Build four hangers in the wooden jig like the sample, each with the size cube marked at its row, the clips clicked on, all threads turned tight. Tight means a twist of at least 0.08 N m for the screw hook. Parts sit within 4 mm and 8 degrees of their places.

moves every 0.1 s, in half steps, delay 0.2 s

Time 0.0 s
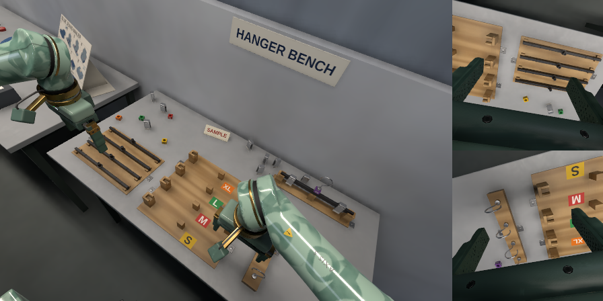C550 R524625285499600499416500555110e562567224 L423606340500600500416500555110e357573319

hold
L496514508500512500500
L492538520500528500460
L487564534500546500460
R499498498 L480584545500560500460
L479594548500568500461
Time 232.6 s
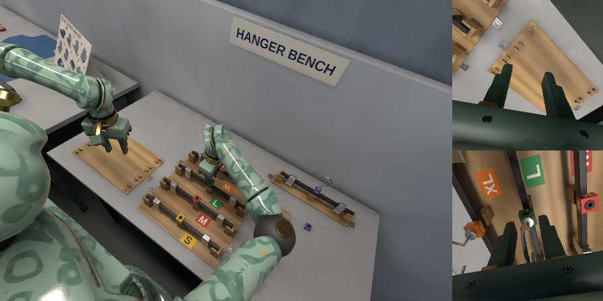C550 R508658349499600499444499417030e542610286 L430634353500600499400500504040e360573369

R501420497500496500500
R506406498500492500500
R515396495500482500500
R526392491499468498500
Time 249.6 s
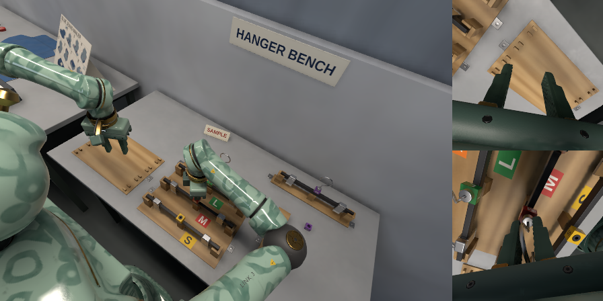C550 R497658331499600499511499401043e547609280 L430635353500600499400500504040e360573369

R499498498500380500500
R500498500500380500500
R500498500500380500500
R500498500500380500500
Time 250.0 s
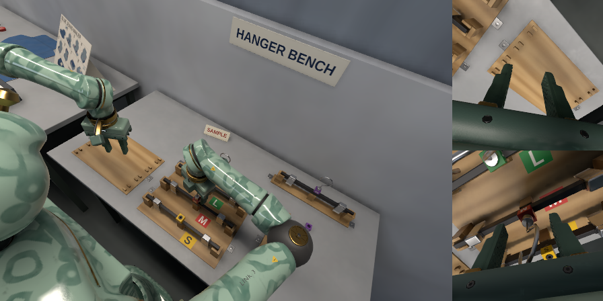C550 R497658331500600499583500444056e548602280 L430634353500600499400500504040e360573369

R499500498500382500500e500480500
R499500498501382502500
R500498500501380502500
R500498500500380500500
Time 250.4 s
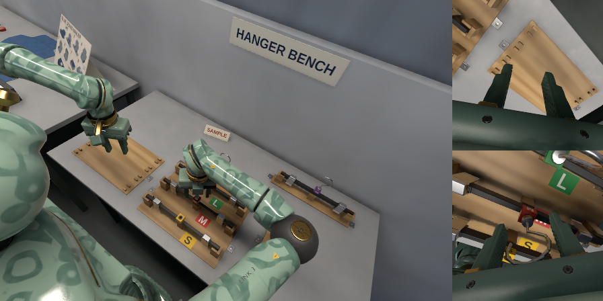C550 R497658331500600499596501530056e548596281 L430635353500600499400500504040e360573369

R499498498500390500500
R499498498500430500500
hold
hold
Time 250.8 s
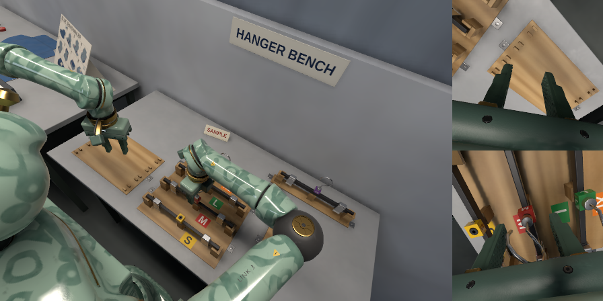C550 R497657331499600499550501587056e547591281 L430634353500600499400500504040e360573369

hold
R500500500500550500460
R500500500500600500460
R499500498500618500460
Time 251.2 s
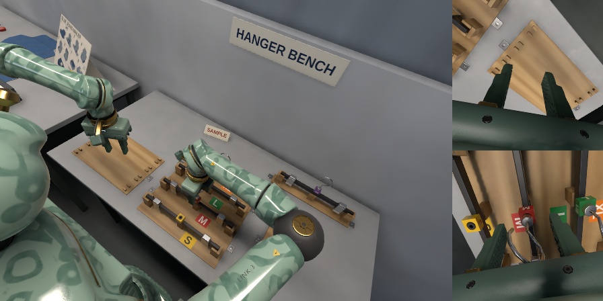C550 R497657331499600499561501580054e547592281 L430634353500600499400500504040e360573369

R497500499500618500477
R497500499500620500500
R500500500500620500500
R500500500500620500500
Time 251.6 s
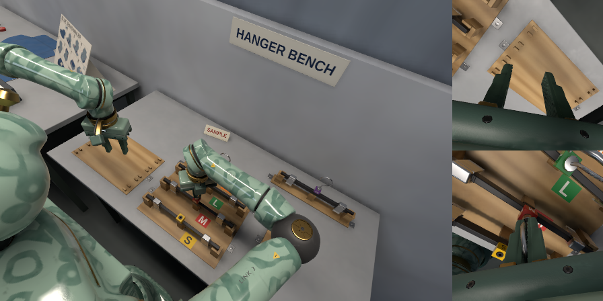C550 R497658331499600499600501503003e548598280 L430634353500600499400500504040e359573369

R499502498500620500500e498536501
R499502498500618500500
R499502498500618500500
R498502501500620500500
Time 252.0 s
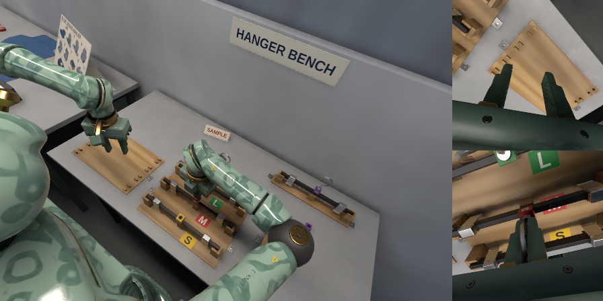C550 R497658331500600499565500424003e548605280 L430635353500600499400500504040e359573369

R498502501500604500540
R500500500500520500540
R499500498500430500540
R499498498500388500514
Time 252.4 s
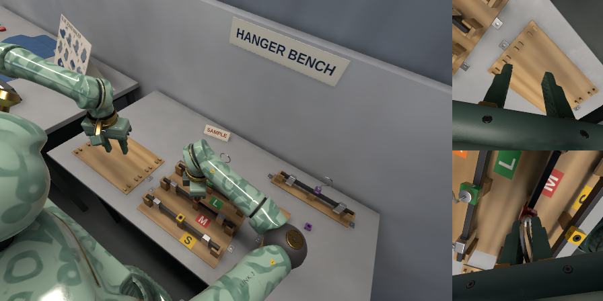C550 R497658331500600499511499401042e547609280 L430635353500600499400500504040e360573369

R499498498500380500500
R500498500500380500500e502474499
R500498500500380500500
R500498500500380500500
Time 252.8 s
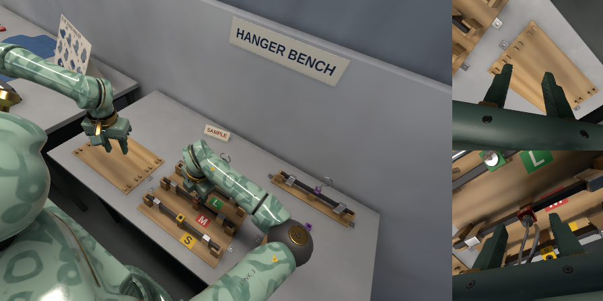C550 R497658331500600499583500444056e548602280 L430634353500600499400500504040e359573369

R499498498500382500500
R500500500500382500500
R500500500500380500500
R499498498500380500500
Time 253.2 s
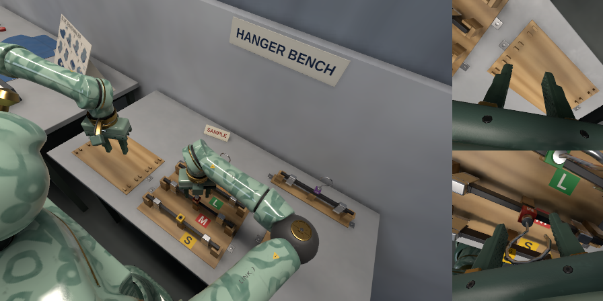C550 R497658331500600500596500530056e548596281 L430635353500600499400500504040e360573369

R499498498500398500460
R500498500500480500460
R500500500500570500460
R500500500500612500500
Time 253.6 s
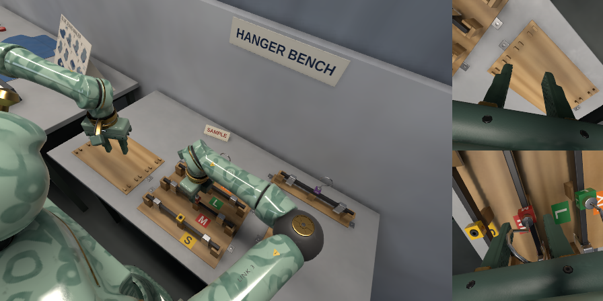C550 R497658331500600500563500578016e547592281 L430634353500600499400500504040e360573369

R500500500500620500500
R500500500500620500500e505536496
R500500500502620499500
R501500502502620499500
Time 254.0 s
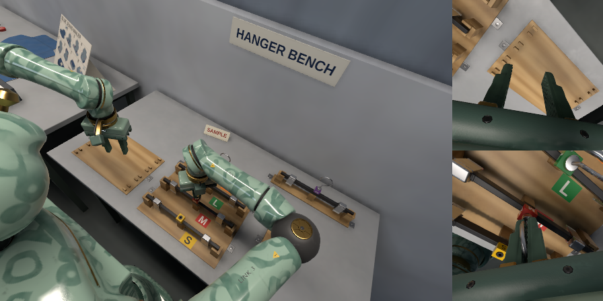C550 R496658331499600499600501503003e548598281 L430634353500600499400500504040e360573369

R501502502500620500500
R501502502500620500500
R501502502502620499500
R502502499501620497500
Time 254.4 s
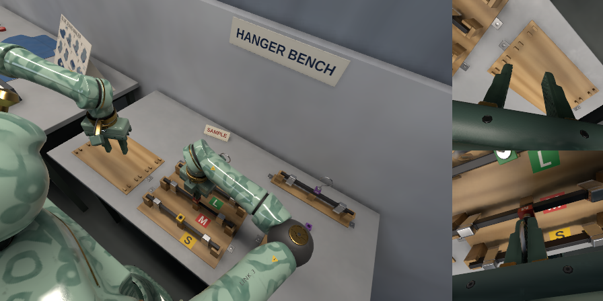C550 R496658331499600499565500424003e548605280 L430634353500600499400500504040e359573369

R502502499502604499540
R500500500500520500540
R500500500499430498540
R500498500502388499513
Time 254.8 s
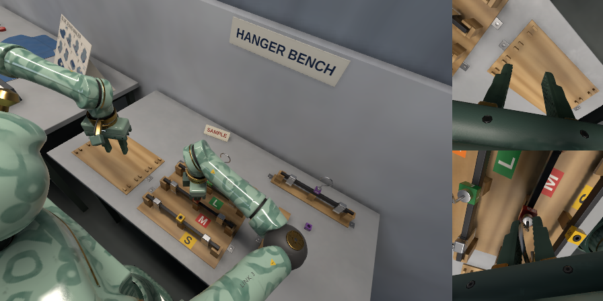C550 R497658331499600499511499401043e547609280 L430635353500600499400500504040e359573369

R500498500500380500500
R499498498500380500500
R499498498500380500500
R500498500500382500500e500478500
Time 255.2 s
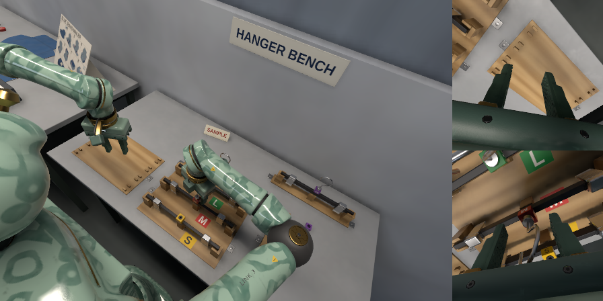C550 R497658331500600499583500444056e548602281 L430634353500600499400500504040e360573369

R500498500500382500500
R499500498500380500500
R499500498500380500500
R500498500500380500500
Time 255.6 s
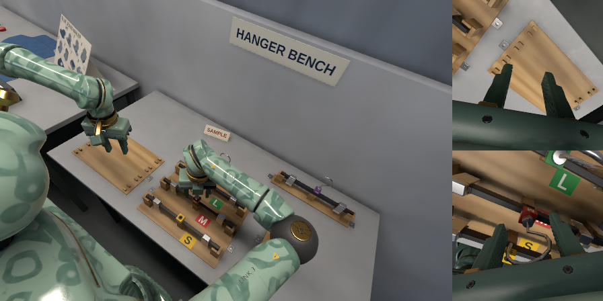C550 R497658331500600499595501530056e548596281 L430634353500600499400500504040e360573369

R500498500500390500500
R499498498500432500500
R499500498500474500500
hold
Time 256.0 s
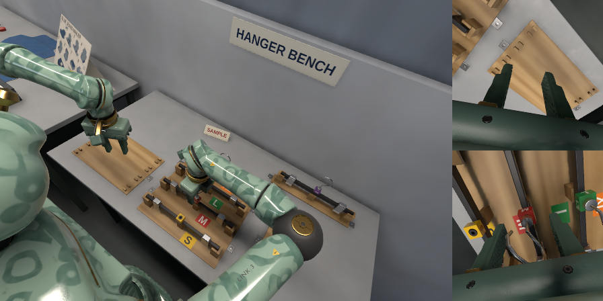C550 R497658331500600500550501586056e547591281 L430635353500600499400500504040e360573369

hold
R500498500500552500460
R500498500500600500460
R499500498501618502460
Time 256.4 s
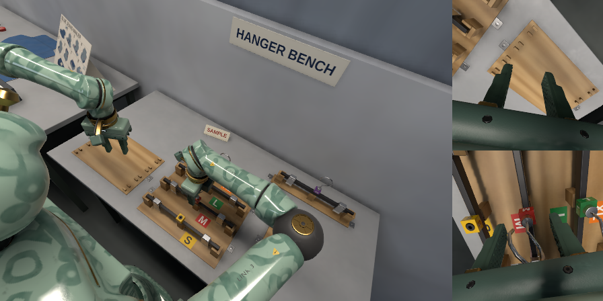C550 R497658331500600499561501580051e547592281 L430634353500600499400500504040e360573369

R499500498500620500490
R499500498500620500489
R498500501500620500500
R500500500500620500500
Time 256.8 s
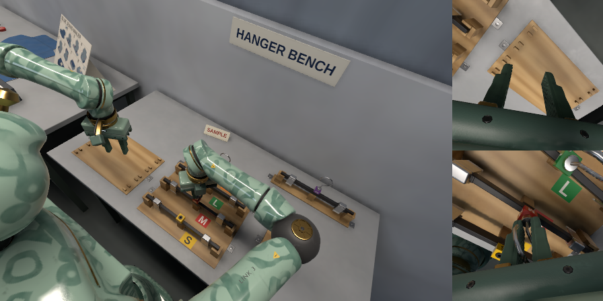C550 R497658331499600499600501503003e548598280 L430634353500600499400500504040e359573369

R500500500500618500500e498536501
R500500500500618500500
R500500500500620500500
R498500501500620500500
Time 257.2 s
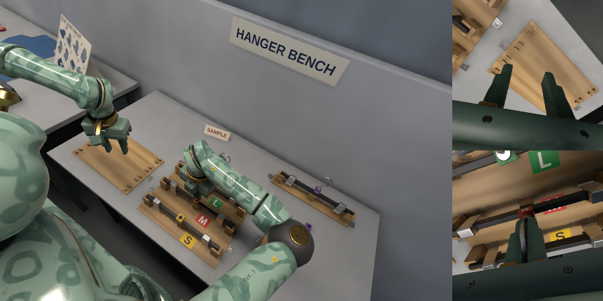C550 R497658331499600499565500424003e548605280 L430635353500600499400500504040e360573369

R498500501502604499540
R499500498502520499540
R499500498500430500532
R499498498500388500500
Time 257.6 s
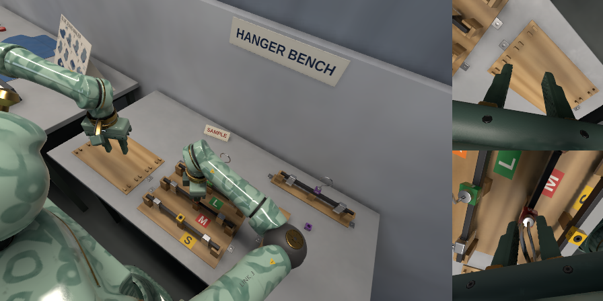C550 R497658331500600500511500401043e547609280 L430635353500600499400500504040e360573369

R500498500500380500500
R500498500500380500500
R500498500500380500500
R499500498500380500500
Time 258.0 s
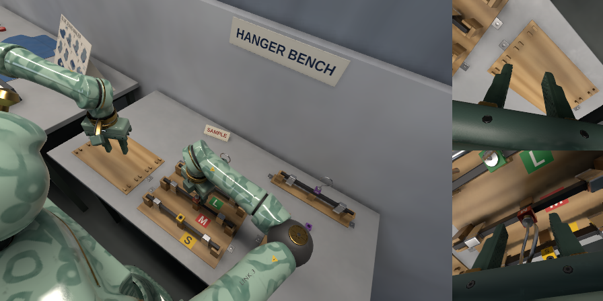C550 R497658331500600500583500444056e548602281 L430634353500600499400500504040e360573369

R499500498500382500500e500480500
R499498498498382501500
R500498500500380500500
R500498500500380500500
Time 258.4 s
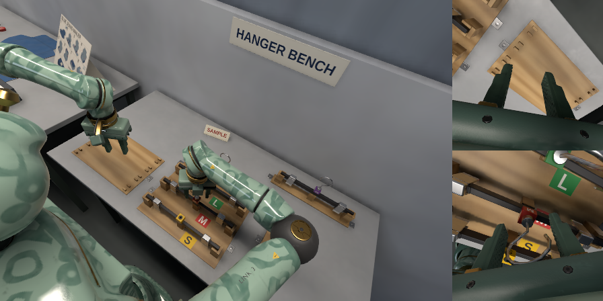C550 R497658331500600499596501530056e548596281 L430635353500600499400500504040e360573369

R499498498500398500460
R499500498500480500460
R499500498500568500465
R500500500500612500500
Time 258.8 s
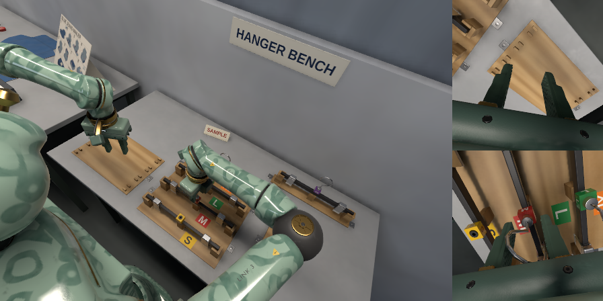C550 R497658331500600500563500578016e547592281 L430634353500600499400500504040e360573369

R500500500500620500500
R500500500500620500500
R500500500500620500500
R500500500502620499500
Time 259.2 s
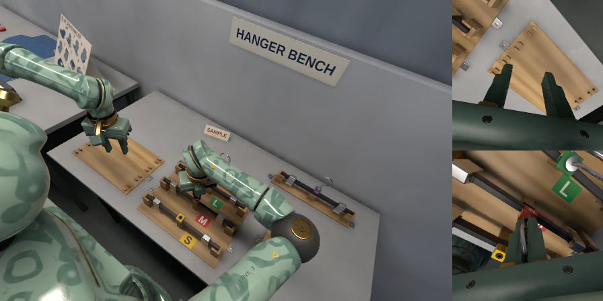C550 R497658331499600499600501503003e548597281 L430634353500600499400500504040e360573369

R500500500502620499500
R500500500500620500500e499538498
R500500500500620500500
R500500500500618500500
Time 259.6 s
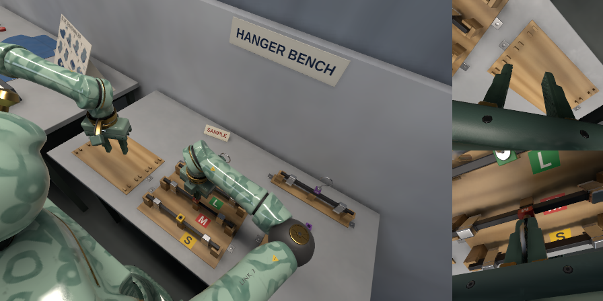C550 R497659331499600499565500424003e548604280 L430634353500600499400500504040e359573369

R500500500500602500540
R500500500500524500540
R497500499500440500538
R499498498502398499500
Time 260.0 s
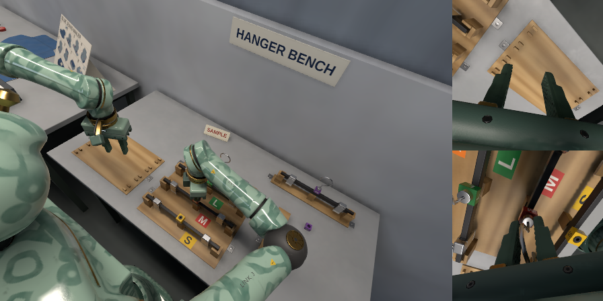C550 R497659331499600499510499401043e547609280 L430634353500600499400500504040e359573369

R500498500502390499500
R500498500500390500500
R499498498500390500500
R499498498500390500500
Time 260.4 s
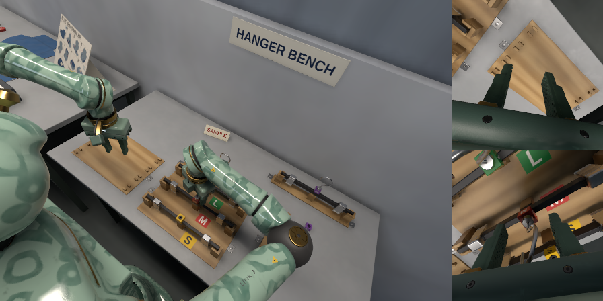C550 R497659331499600499578500437056e548603280 L430634353500600499400500504040e360573369

R500500500500390500500
R500500500500390500500
R499498498500392500500
R499498498500392500500
